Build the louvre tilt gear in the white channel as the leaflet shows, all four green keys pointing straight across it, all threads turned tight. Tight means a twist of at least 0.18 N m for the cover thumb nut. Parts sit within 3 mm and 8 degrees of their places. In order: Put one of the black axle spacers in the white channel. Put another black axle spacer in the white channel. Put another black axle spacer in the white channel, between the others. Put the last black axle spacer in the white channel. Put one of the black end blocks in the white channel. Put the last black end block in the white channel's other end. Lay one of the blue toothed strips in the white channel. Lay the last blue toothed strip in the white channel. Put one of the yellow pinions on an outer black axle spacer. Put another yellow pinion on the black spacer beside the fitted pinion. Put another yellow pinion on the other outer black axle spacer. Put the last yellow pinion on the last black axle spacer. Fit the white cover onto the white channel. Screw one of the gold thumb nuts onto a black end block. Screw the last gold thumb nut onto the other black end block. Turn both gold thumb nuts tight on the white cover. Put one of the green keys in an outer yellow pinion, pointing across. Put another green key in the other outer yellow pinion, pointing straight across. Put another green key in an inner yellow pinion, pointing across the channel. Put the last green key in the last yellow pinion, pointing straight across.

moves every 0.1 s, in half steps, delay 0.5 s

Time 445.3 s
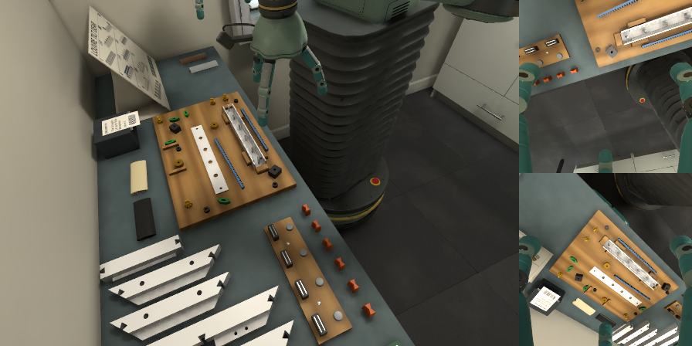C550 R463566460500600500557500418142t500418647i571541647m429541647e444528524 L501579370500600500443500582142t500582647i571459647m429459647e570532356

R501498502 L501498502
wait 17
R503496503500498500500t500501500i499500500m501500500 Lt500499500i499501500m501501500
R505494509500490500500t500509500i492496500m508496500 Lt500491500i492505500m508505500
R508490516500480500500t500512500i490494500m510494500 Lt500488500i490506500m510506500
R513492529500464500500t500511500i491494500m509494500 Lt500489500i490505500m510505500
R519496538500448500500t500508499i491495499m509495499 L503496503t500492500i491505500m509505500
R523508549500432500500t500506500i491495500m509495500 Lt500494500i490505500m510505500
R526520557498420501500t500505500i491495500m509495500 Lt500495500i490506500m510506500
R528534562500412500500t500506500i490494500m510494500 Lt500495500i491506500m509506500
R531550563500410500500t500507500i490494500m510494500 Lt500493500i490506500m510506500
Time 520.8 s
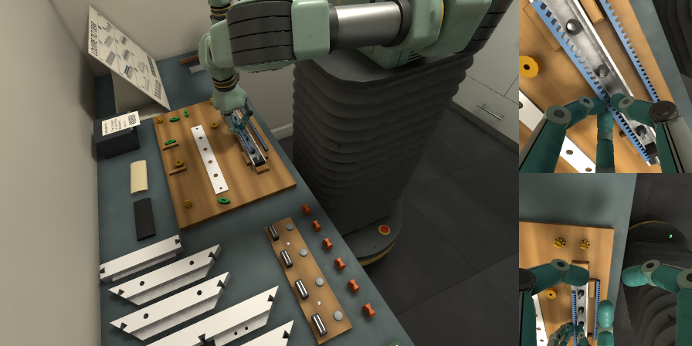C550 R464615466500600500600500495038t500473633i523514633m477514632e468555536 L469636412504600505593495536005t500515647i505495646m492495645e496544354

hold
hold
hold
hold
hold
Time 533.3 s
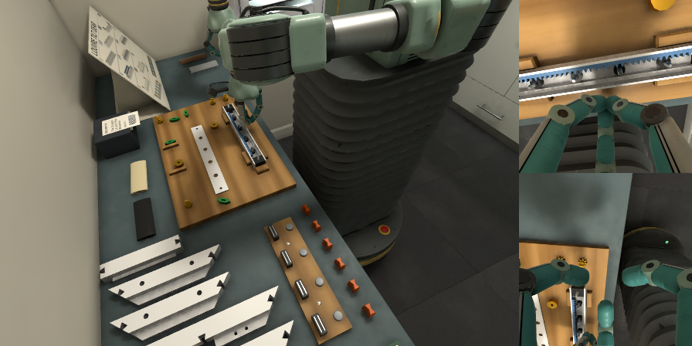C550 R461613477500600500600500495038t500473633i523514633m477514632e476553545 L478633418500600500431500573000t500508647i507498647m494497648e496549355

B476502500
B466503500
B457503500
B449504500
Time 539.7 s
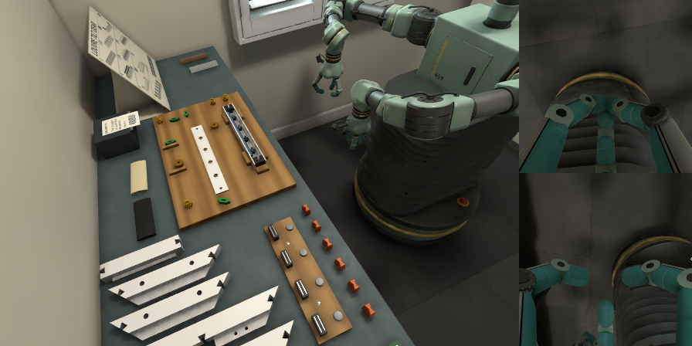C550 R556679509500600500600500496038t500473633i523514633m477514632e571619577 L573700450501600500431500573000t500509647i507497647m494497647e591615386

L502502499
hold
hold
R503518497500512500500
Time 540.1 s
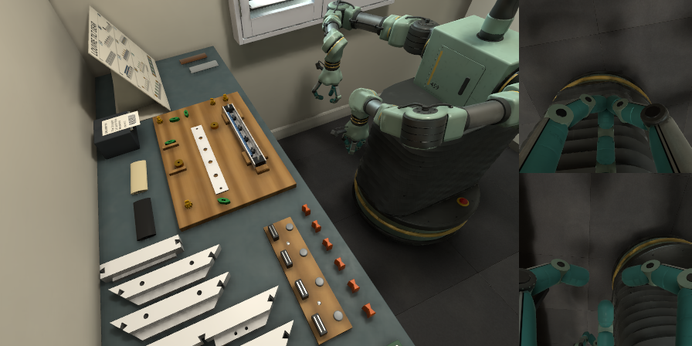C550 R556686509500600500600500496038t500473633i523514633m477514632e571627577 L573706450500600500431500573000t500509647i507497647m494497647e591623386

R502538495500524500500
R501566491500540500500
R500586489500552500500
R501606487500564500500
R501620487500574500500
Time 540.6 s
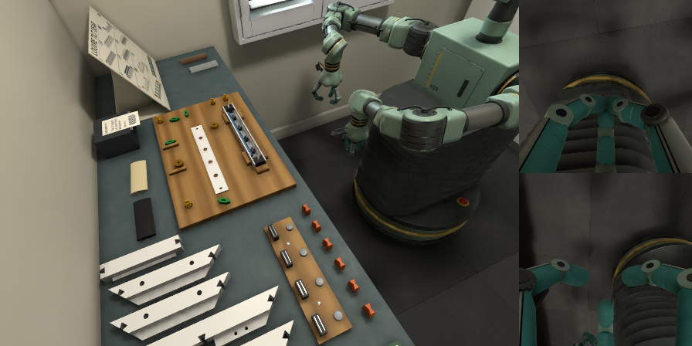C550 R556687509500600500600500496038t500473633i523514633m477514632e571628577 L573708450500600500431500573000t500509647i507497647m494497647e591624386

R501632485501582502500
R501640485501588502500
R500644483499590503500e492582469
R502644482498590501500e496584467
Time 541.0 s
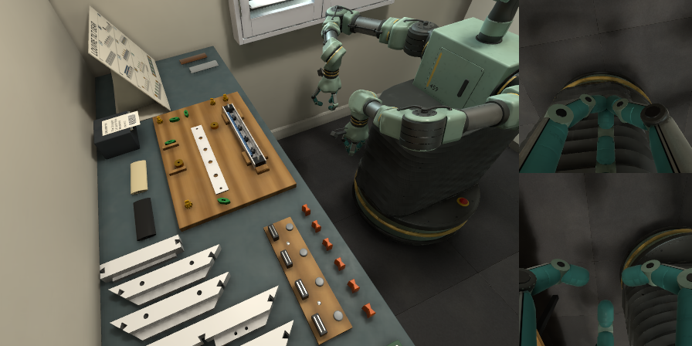C550 R556694508500600500598500482038t500473633i523514633m477514632e570632576 L573708450500600500431500573000t500509647i507497647m494497647e591624386

R502642484498588501500
R502636484500586500500
R501626487501580502500
R501612487501572502500
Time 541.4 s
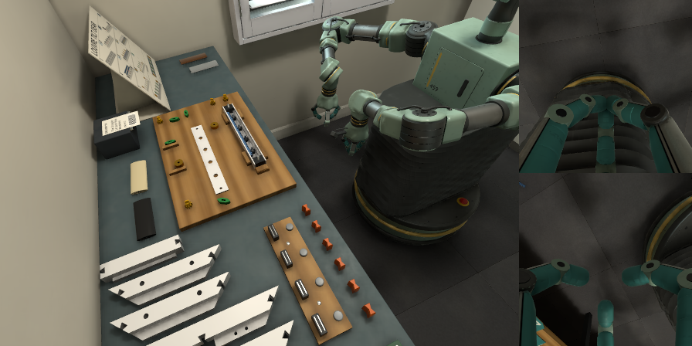C550 R555716505500600500580500440038t500473633i523514633m477514632e568643572 L573708450500600500431500573000t500509647i507497647m494497647e591624386

R500594489501558502500
R501574491500546500500
R502546495500530500500
R501522497
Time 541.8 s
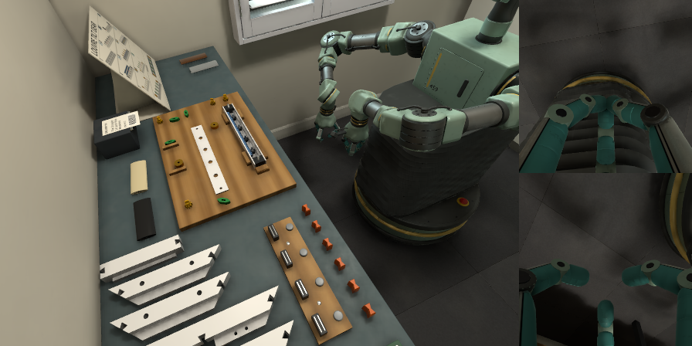C550 R555739503501600500542500409038t500473633i523514633m477514632e568656567 L573708450500600500431500573000t500509647i507497647m494497647e591624386

hold
hold
hold
hold
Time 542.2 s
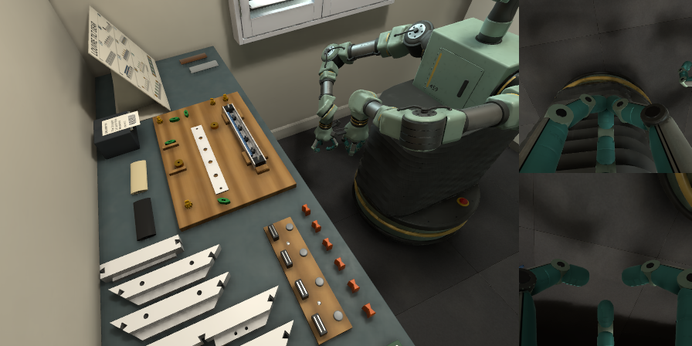C550 R555756501501600500508500400038t500473633i523514633m477514632e570668563 L573708450500600500431500573000t500509647i507497647m494497647e591624386

hold
hold
R501496502
hold
hold
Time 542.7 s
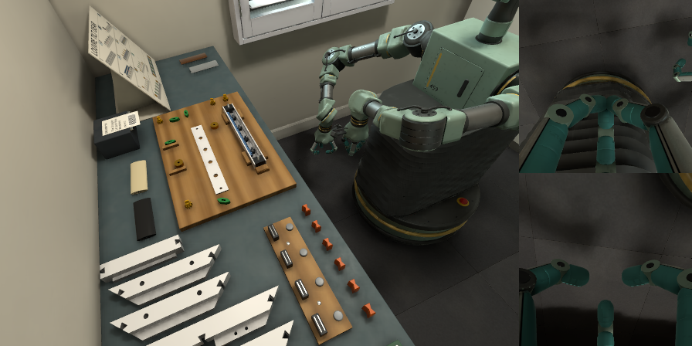C550 R555759501501600500501500400038t500473633i523514633m477514632e571670562 L573708450500600500431500573000t500509647i507497647m494497647e591624386

R500498500
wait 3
Rt500505500i496497500m504498500 L514502482500494500500
L526506462500486500500
Rt500505500i496497500m504498500 L545512438500476500500
Rt500499500i498499499m501499500 L557516420500470500500
Rt500501499i496498498m503498498 L570520403500462500500
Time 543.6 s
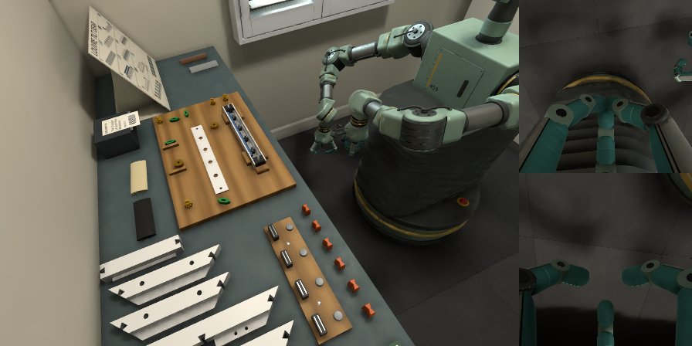C550 R555759501501600500501500400038t500473633i523514633m477514632e571670562 L573708450500600500431500573000t500509647i507497647m494497647e591624386

Rt500499500i499500500m501499500 L580522388500456500500
Rt500502499i496498499m503498499 L588526377500452500500
Rt500500501i500500501m500500501 L595528368500448500500
Rt500503499i497498499m503498499 L599530362500446500500
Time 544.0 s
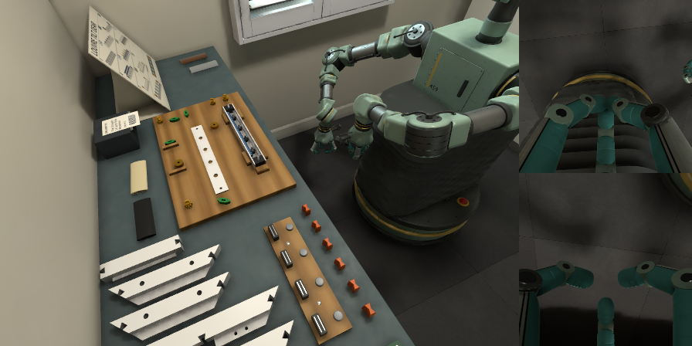C550 R555759501501600500501500400029t500478633i520511633m480512632e571670562 L577709444500600500426500567000t500509647i507497647m494497647e592625382

Rt500501501i502501501m499500501 L602530358500444500500
L600530359500444500500
L601530361500446500500e653518384
L597528367500448500500
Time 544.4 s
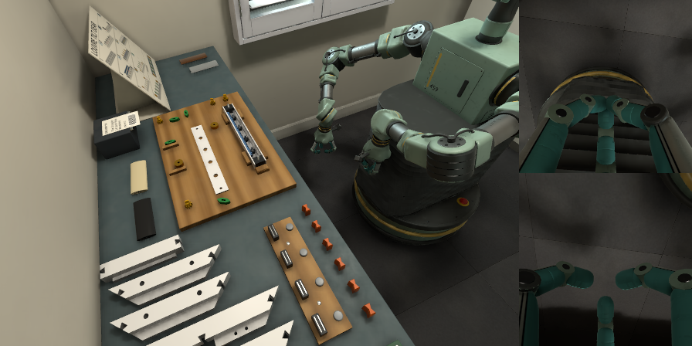C550 R555759501501600500501500400027t500478632i517510632m482511632e571670562 L588713429500600500414500550000t500509647i507497647m494497647e601628364

L591526373500450500500
L583524385498454501500
L574522397497460499500
L563518414497468499500
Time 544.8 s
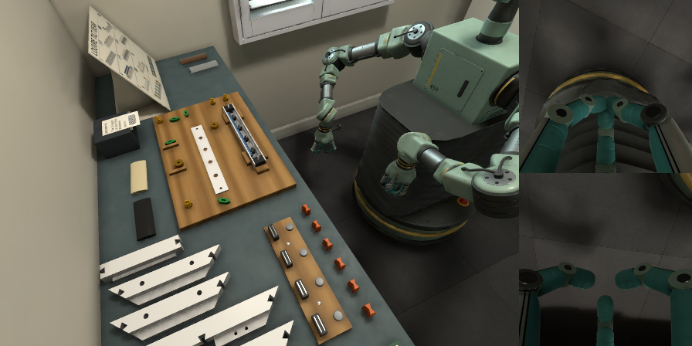C550 R555759501501600500501500400025t500479633i518510632m482510632e571670562 L605718404500600501402500518000t500509647i507497647m494497647e619633343

L551514431499474498500
L534508455500482500500
hold
hold
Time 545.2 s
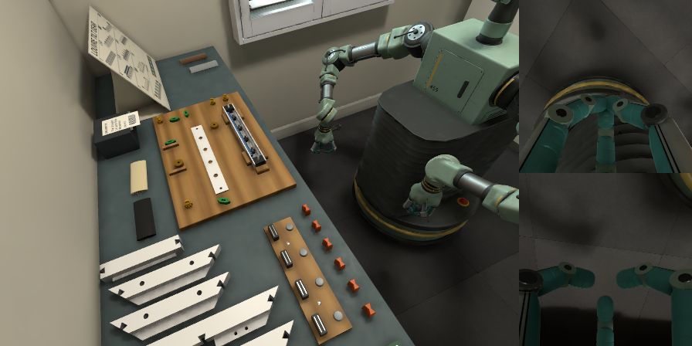C550 R555759501500600500501500400026t500479633i518510633m482510632e571670562 L619723384499600501400499491000t500509647i507497647m494497647e646635328

hold
hold
hold
hold
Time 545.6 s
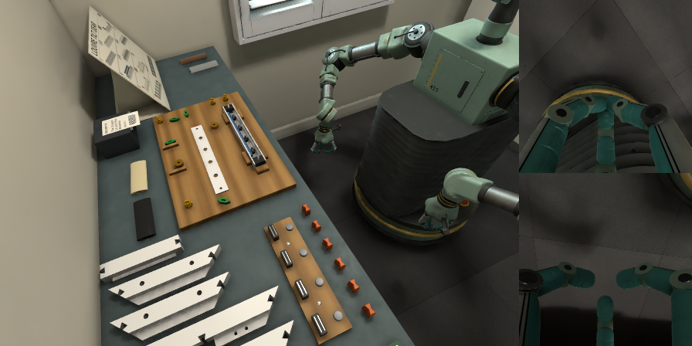C550 R555759501500600500501500400026t500479633i518510633m482510632e571670562 L627725374500600500402500478000t500509647i507497647m494497647e664636323

hold
L499498503
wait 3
L500498500
R502498499498500501500
R506500493497500499500 Lm505503497
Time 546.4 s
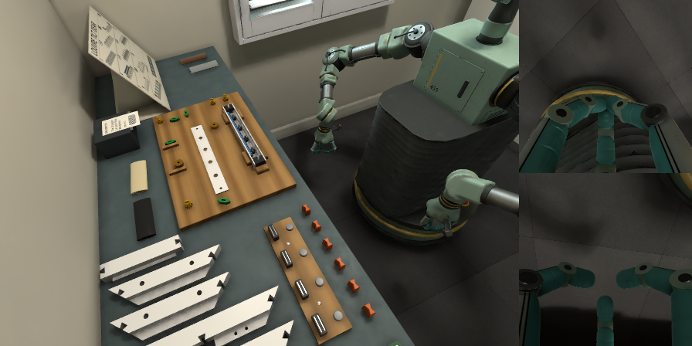C550 R555759501500600500501500400026t500479633i518510633m482510632e571670562 L628725372500600500403500477000t500509647i507497647m494497647e666636322

R511502489494498496500
R516504481491498493500
R522506474487496488500
R529506463484496485500
R534508455478496483500
R540508446473496480500
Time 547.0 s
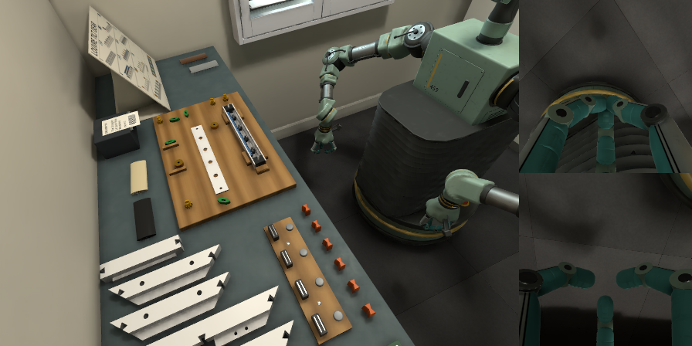C550 R555759501501600500501500400026t500479633i518510633m482510632e571670562 L627725373500600500403500477000t500509647i507497647m494497647e666636323

R541506439468498478500
R545502432464498477500
R542498424459500477500
R540494419455504477500
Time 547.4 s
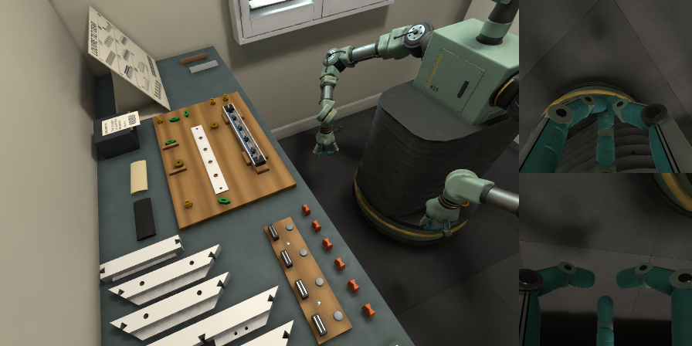C550 R558760497505600495502495400026t500479633i518510633m482510632e571672562 L627725373500600500403500477000t500508647i507497647m494497647e666636323

R536488414451508478500
R526482411447512479500
R515478411444518483500
R501474414443524485500
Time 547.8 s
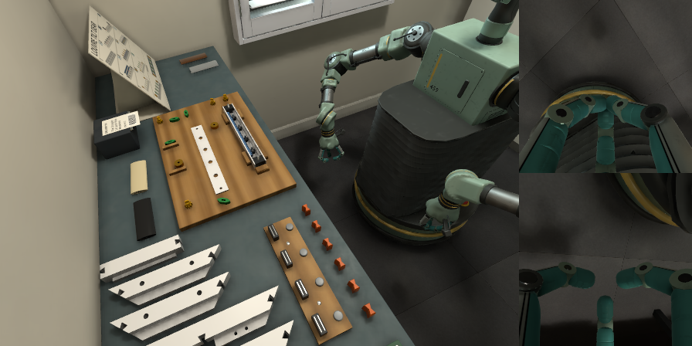C550 R565762487518596479503478403026t500479633i518510633m482510632e573676561 L627725373500600500403500477000t500508647i507497647m494497647e666636323

R487472420442532488500e547546495
R471470430443540492500e550544496
R452472441447548495500e554544496
R433476459451554500500e559546497
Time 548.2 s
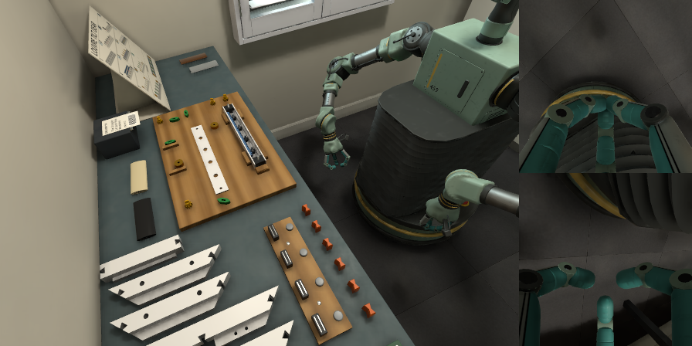C550 R572760473528584455496454411026t500479633i518510633m482510632e577682560 L627725373500600500403500477000t500508647i507497647m494497647e666636323

R415480474455562506500e564548495
R399486493461568515500e570550493 Li496502498m504504497
R383492514469572525500e575552489
R373502542480576533500e580554485
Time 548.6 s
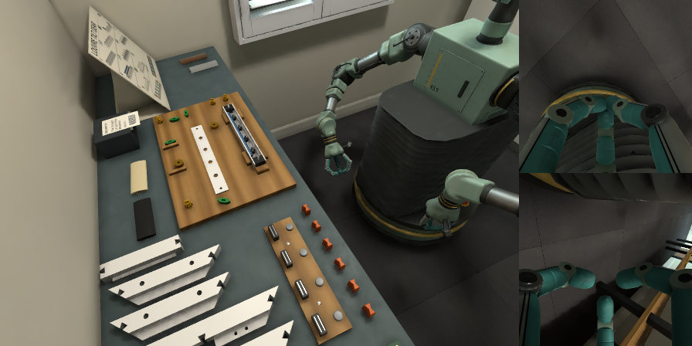C550 R571756458525564427479430432026t500479633i518510633m482510632e584689559 L627725373500600500403500477000t500508647i507497647m494497647e666636323

R373516572495580538500e585552482
R383536602512582536500e591550480
R403558633528580528500
R432582659541576517500e597542478
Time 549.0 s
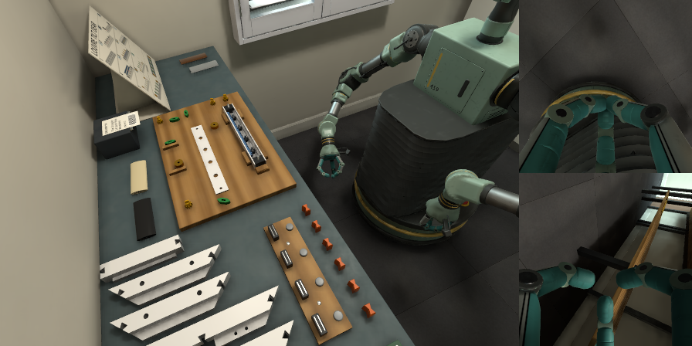C550 R558752452498542409464415461026t500479633i518510633m482510632e594696558 L627725373500600500403500477000t500508647i507497647m494497647e666635323

R465602678551572504500e601536479
R504622691558564491500e603532478
R543634698562556477500e604526480
R579638697561546464500e600520481
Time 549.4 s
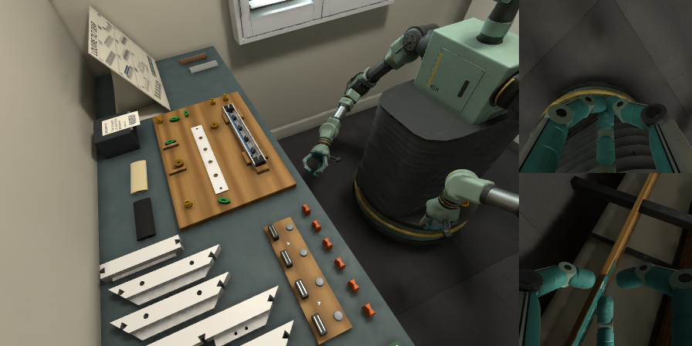C550 R539752458460531414468407481026t500479633i518510633m482510632e606704556 L627725373500600500403500477000t500508647i507497647m494497647e666636323

R612636688558536455500e598514482
R641630673552528446500e596510483
R665620658544518441500e592504482
R679608637537512439500e588502484
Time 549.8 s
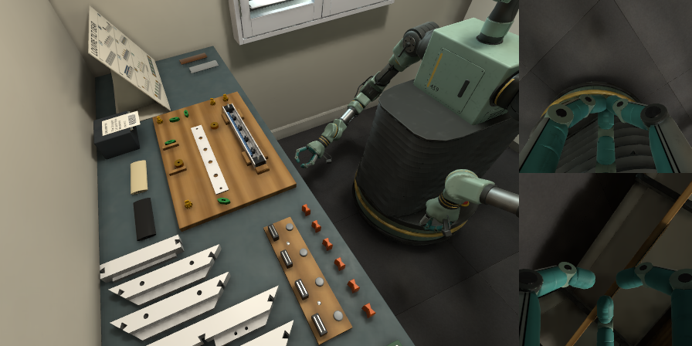C550 R527768488425544451466410472026t500479633i518510633m482510632e621710554 L627725373500600500403500477000t500508647i507497647m494497647e666636323

R687592619528506438500e582496484
R690578599520502441500e578496485
R685560582513498444500e572492486
R675548566506496448500e566490488
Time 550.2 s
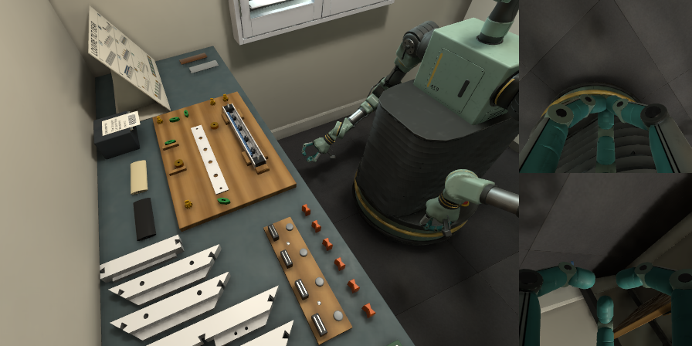C550 R538788516428567482444429458026t500479633i518510633m482510632e637712552 L627725373500600500403500477000t500508647i507497647m494497647e666636323

R662534554501494452500e558490489
R649526542497494458500e552490491
R630516532495494465500e546490491
R609510523493494471500e538490494
